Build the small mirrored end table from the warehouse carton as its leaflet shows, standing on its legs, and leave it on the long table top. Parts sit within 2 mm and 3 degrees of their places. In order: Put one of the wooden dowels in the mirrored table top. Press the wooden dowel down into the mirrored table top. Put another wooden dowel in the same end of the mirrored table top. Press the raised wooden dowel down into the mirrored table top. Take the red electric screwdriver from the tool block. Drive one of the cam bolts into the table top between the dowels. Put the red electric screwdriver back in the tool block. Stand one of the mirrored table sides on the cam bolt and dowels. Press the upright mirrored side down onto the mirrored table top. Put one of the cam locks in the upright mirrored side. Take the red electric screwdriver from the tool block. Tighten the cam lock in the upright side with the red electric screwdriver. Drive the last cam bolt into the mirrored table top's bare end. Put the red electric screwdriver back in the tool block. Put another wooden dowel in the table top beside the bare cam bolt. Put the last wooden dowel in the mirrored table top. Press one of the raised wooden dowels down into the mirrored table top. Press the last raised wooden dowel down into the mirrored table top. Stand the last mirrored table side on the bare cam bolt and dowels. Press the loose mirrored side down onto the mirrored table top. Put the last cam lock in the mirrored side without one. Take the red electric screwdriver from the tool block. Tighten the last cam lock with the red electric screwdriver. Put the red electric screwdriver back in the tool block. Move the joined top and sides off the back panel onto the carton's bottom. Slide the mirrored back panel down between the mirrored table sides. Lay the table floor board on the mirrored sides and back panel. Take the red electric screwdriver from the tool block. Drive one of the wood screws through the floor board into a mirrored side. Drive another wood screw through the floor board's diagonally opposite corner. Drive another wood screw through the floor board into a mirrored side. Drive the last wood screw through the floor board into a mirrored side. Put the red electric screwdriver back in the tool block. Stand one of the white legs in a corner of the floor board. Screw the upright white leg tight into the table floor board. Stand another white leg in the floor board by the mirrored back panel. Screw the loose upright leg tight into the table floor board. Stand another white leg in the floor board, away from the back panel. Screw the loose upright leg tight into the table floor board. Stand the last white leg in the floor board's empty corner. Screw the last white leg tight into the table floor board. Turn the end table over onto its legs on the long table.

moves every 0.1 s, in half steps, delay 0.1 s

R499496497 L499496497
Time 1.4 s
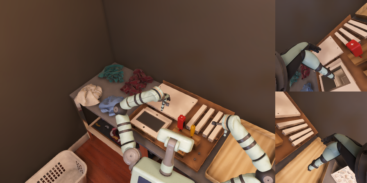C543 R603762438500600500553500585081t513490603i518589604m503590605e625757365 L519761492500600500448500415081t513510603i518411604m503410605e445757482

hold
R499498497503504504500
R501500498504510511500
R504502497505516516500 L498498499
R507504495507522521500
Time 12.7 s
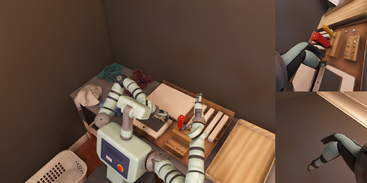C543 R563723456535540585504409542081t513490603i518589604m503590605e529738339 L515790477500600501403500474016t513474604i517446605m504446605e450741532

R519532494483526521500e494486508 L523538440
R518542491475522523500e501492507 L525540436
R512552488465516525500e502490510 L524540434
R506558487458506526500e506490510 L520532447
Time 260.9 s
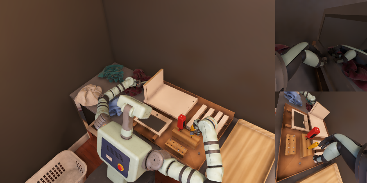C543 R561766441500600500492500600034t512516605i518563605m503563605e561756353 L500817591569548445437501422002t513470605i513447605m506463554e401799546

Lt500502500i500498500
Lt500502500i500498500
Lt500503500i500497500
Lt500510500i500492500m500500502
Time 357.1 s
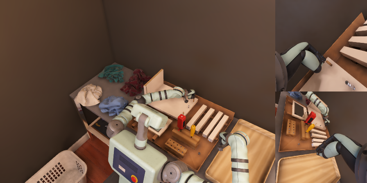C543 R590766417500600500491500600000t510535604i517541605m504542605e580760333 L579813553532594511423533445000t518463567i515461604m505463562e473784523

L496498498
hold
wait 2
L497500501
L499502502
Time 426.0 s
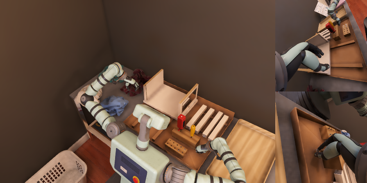C543 R572832445501597526401498513003t513527605i513549606m505537555e601783361 L464757528500600500400500509034t513484604i517438605m503437605e387754507

R503448495m500501499
R503454495
R502464496
R502480496
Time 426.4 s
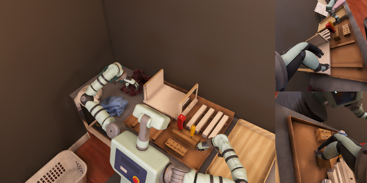C543 R573823444501597526401498513004t513527605i513549606m505538555e601779360 L464757528500600500400500509034t513484604i517438605m503437605e387754506

hold
hold
hold
hold
R503484508496508503500
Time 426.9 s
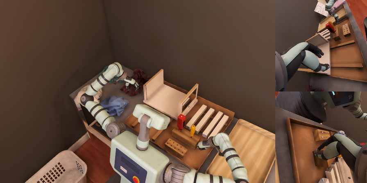C543 R573821444501597526401498513004t513527605i513549606m505538554e601778360 L464757528500600500400500509034t513484604i517438605m503437605e387754507

R511470519495518506500
R520456532490532511500
R524444546484542514500e508484538
R525440553482548518500e508482546
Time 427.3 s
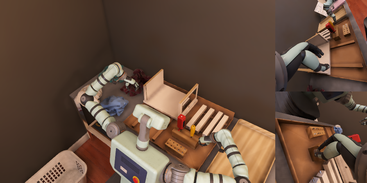C543 R577814449499598519405493531004t513527605i513549606m505538554e601776363 L464757528500600500400500509034t513484604i517438605m503437605e387754507

R524444554481552520500e506484546
R523452554480552522500
R520460554481550524500
R518466554482550527500
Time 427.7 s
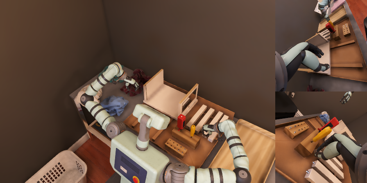C543 R582802463486599505429486569004t513527605i513549606m505538554e603772375 L464757528500600500400500509034t513484604i517438605m503437605e387754506

R515468555481550529500
R514474554480548528500
R511478555479546530500
R507482553480546530500
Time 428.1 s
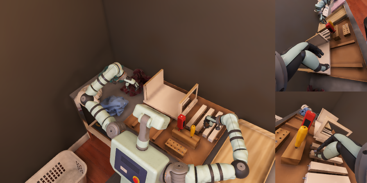C543 R584797474467594498457487589004t513527605i513549606m505538554e603771382 L464757528500600500400500509034t513484604i517438605m503437605e387754506

R507484553480546532500
R505486554477544533500
R503490553477542533500
R503496553477542533500e493510546
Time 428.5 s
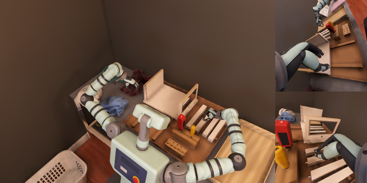C543 R585793486444582497491498600004t513527605i513549606m505538554e602769391 L464757528500600500400500509034t513484604i517438605m503437605e387754506

R501498552477542533500e492522547
R498502553476542535500e490522547
R497506552475542537500e489522546
R495512551475540537500e487520545
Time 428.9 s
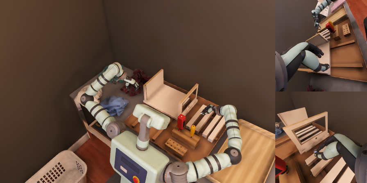C543 R584793498424565504520519596004t513527605i513549606m505538554e600772401 L464757528500600500400500509034t513484604i517438605m503437605e387754506

R493518550473538536500e484520546
R491524549471538535500e481522547
R492530547471538535500e480522546
R490536547471538537500e478528545
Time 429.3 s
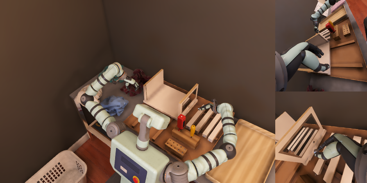C543 R583797510411544516537546581004t513527605i513549606m505538554e597776410 L464757528500600500400500509034t513484604i517438605m503437605e387754506

R487544545471538537500e476530544
R485554544470536534500e473534545
R481560542471534532500e469536545
R478560536475530528500e471534541
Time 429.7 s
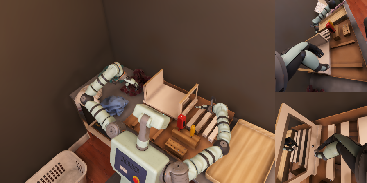C543 R580807522409524533539573556004t513527605i513549606m505538554e592781420 L464757528500600500400500509034t513484604i517438605m503437605e387754506

R478548531480522522500
R477534524488514512500
R476520517
R481508511500502500500
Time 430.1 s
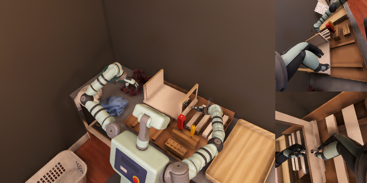C543 R575816529411517543535584541004t513527605i513549606m505538554e586786427 L464757528500600500400500509034t513484604i517438605m503437605e387754506

R488502505
R495500502
hold
hold
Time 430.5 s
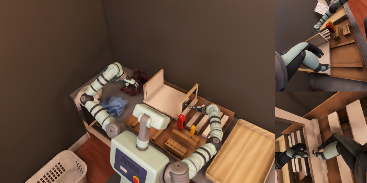C543 R573818531411517543536584541004t513527605i513549606m505538554e585787429 L464757528500600500400500509034t513484604i517438605m503437605e387754506

hold
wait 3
R499494493
hold
hold
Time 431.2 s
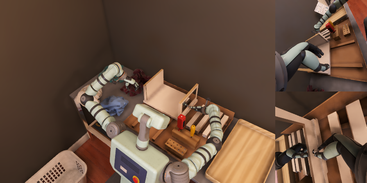C543 R573817531411517543536584541004t513527605i513549606m505538554e585787429 L464757528500600500400500509034t513484604i517438605m503437605e387754506

hold
R497498496
R496498498
R494498499
R494496499
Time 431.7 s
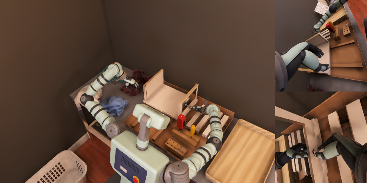C543 R572818531411517543536584541004t513527605i513549606m505538554e585787429 L464757528500600500400500509034t513484604i517438605m503437605e387754506

hold
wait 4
R497498496
hold
hold
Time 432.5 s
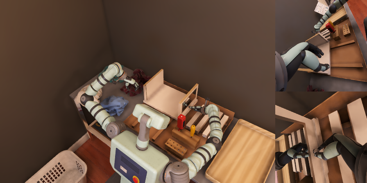C543 R572818531411517543536584541004t513527605i513549606m505538554e585787429 L464757528500600500400500509034t513484604i517438605m503437605e387754506

R496496498
R496496500
R496496500
R496496498
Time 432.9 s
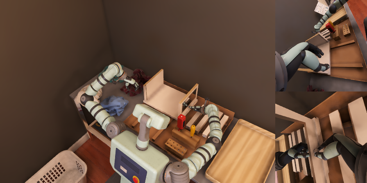C543 R571818532411517543536584541004t513527605i513549606m505538554e584788430 L464757528500600500400500509034t513484604i517438605m503437605e387754506

R496496498
R496496498
R496496498
hold
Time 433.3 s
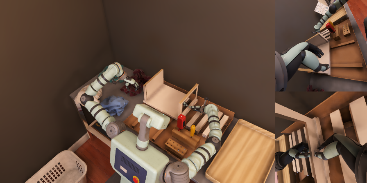C543 R571818532411517543536584541004t513527605i513549606m505538554e584787430 L464757528500600500400500509034t513484604i517438605m503437605e387754506

hold
hold
hold
hold
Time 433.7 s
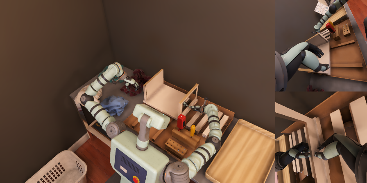C543 R571818532411517543536584541004t513527605i513549606m505538554e584787430 L464757528500600500400500509034t513484604i517438605m503437605e387754506

hold
R496496498
hold
hold
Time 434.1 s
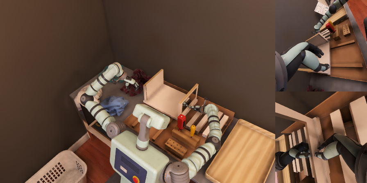C543 R570818532411517543536584541004t513527605i513549606m505538554e584787430 L464757528500600500400500509034t513484604i517438605m503437605e387754506

hold
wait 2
Rt500504499i501495499
Rt500499500i500499500
Ri500501500
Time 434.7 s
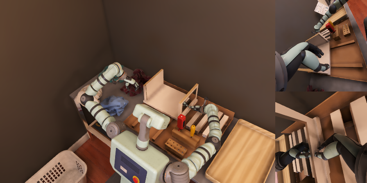C543 R570818532411517543536584541004t513527605i513550606m505538554e584787430 L464757528500600500400500509034t513484604i517438605m503437605e387754506

Rt500498500i500502500
Rt500498500i500503500
Rt500497500i499503500
Rt500491500i499511499m500500502
Rt500490499i499512498m500501503
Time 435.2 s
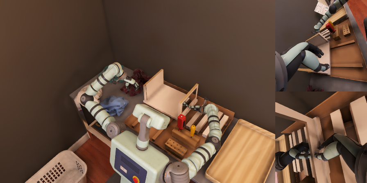C543 R570818532411517543536584541008t512524605i513552606m505538555e584787430 L464757528500600500400500509034t513484604i517438605m503437605e387754506

Rt501490499i500511498m500499505
Rt501492500i500502500m500500503
Rt501495500m500499504
Ri500499501m500499503
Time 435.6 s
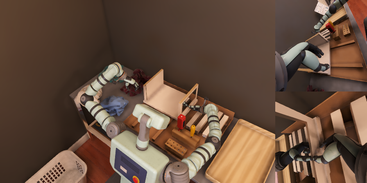C543 R570818532411517543536584541023t513514604i512561605m505537559e584787430 L464757528500600500400500509034t513484604i517438605m503437605e387754506

R500498496t500501500m500499503
Rt500504500
R507496490t500505501i500500501
R514496485t500505501
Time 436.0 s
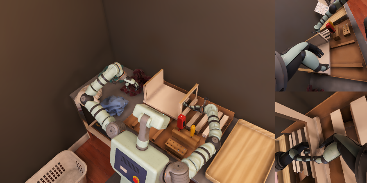C543 R570818532411517543536584541021t513515604i513560605m505536562e584788430 L464757528500600500400500509034t513484604i517438605m503437605e387754506

R515496483t500504500i500499500
R512496484
R509498487
hold
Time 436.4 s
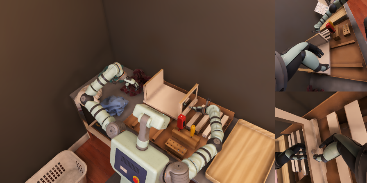C543 R574818530411517543536584541016t513519604i513559605m505536562e586788428 L464757528500600500400500509034t513484604i517438605m503437605e387754506

hold
hold
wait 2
R504488493
R511480487
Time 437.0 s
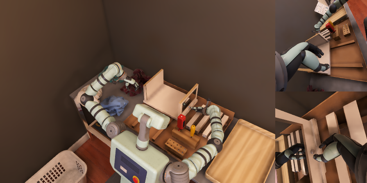C543 R574818529411517543536584541016t513519604i513559605m505536562e586788427 L464757528500600500400500509034t513484604i517438605m503437605e387754506

R517470479501498498500
R522464473504494493500
R523466467506488483500
R522470464511480474500
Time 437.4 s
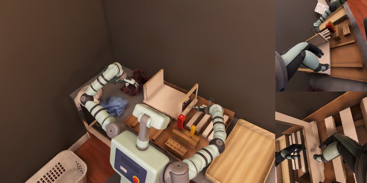C543 R578813526411519541537583542016t513519604i513559605m505536562e589785424 L464757528500600500400500509034t513484604i517438605m503437605e387754506

R516476463513474464500
R512482462514468458500
R512486462515466456500
R513486460517468457500e516484477
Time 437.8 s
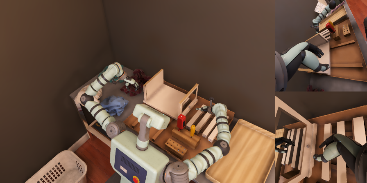C543 R582809518412539527547567557016t513519604i513559605m505536562e593781419 L464757528500600500400500509034t513484604i517438605m503437605e387754506

R513486460517468457500e516484472
R511486459515466456500
R511486461514466458500
R511486461516468459500
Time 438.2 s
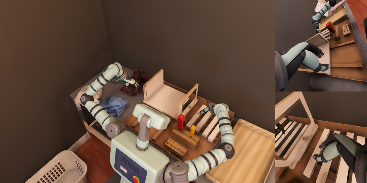C543 R585807509425564513549542576016t513519604i513559605m505536562e597778411 L464757528500600500400500509034t513484604i517438605m503437605e387754506

R509486460517468457500
R510486458515468456500
R510486458515468456500
R507488459516466459500
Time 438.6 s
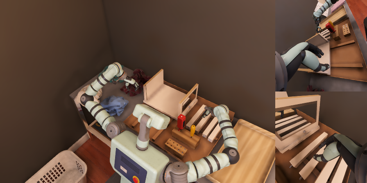C543 R588806501448585507538516591016t513519604i513559605m505536562e600776403 L464757528500600500400500509034t513484604i517438605m503437605e387754506

R509488460514466458500
R510488458515468456500
R508488457517468457500
R508490457514468458500
